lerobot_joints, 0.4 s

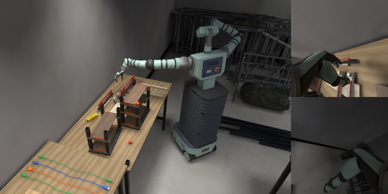R joints 89 93 -46 114 123 -104 78, 467 -308 471, 0 0 -100, 100 0 0, 81, tips 13 -10 103, 18 89 104, 3 90 105. L joints 49 83 -54 50 85 -87 101, 416 752 178, -15 0 -99, 3 -100 -1, 44, tips 12 -11 105, 18 -68 106, 3 -68 105. Torso joints 233. Base. Camera -1405 1310 1336, 73 -34 -59, -42 -91 1
{"right_j1.pos": 89.0, "right_j2.pos": 93.4, "right_j3.pos": -45.5, "right_j4.pos": 113.7, "right_j5.pos": 122.8, "right_j6.pos": -103.6, "right_j7.pos": 77.7, "right_grip.pos": 100, "right_thumb_x.pos": 12.6, "right_thumb_y.pos": -10.3, "right_thumb_z.pos": 103.3, "right_index_x.pos": 17.8, "right_index_y.pos": 89.0, "right_index_z.pos": 104.3, "right_middle_x.pos": 3.4, "right_middle_y.pos": 89.6, "right_middle_z.pos": 105.3, "left_j1.pos": 48.5, "left_j2.pos": 83.2, "left_j3.pos": -53.8, "left_j4.pos": 49.7, "left_j5.pos": 84.8, "left_j6.pos": -87.0, "left_j7.pos": 101.2, "left_grip.pos": 55, "left_thumb_x.pos": 12.1, "left_thumb_y.pos": -10.8, "left_thumb_z.pos": 104.6, "left_index_x.pos": 17.7, "left_index_y.pos": -67.5, "left_index_z.pos": 105.7, "left_middle_x.pos": 3.0, "left_middle_y.pos": -67.8, "left_middle_z.pos": 105.3, "t1.pos": 233.2, "forward.pos": 0.0, "left.pos": 0.0, "turn_left.pos": 0.0}

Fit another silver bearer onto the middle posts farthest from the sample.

{"right_j1.pos": 89.0, "right_j2.pos": 93.3, "right_j3.pos": -45.6, "right_j4.pos": 113.6, "right_j5.pos": 122.7, "right_j6.pos": -103.6, "right_j7.pos": 77.7, "right_grip.pos": 100, "right_thumb_x.pos": 12.6, "right_thumb_y.pos": -10.3, "right_thumb_z.pos": 103.3, "right_index_x.pos": 17.8, "right_index_y.pos": 89.0, "right_index_z.pos": 104.3, "right_middle_x.pos": 3.4, "right_middle_y.pos": 89.6, "right_middle_z.pos": 105.3, "left_j1.pos": 39.2, "left_j2.pos": 85.4, "left_j3.pos": -58.4, "left_j4.pos": 52.7, "left_j5.pos": 95.7, "left_j6.pos": -90.7, "left_j7.pos": 133.4, "left_grip.pos": 55, "left_thumb_x.pos": 12.3, "left_thumb_y.pos": -10.5, "left_thumb_z.pos": 104.5, "left_index_x.pos": 17.7, "left_index_y.pos": -67.7, "left_index_z.pos": 105.7, "left_middle_x.pos": 3.1, "left_middle_y.pos": -67.9, "left_middle_z.pos": 105.3, "t1.pos": 233.4, "forward.pos": 0.0, "left.pos": 0.1, "turn_left.pos": 0.0}
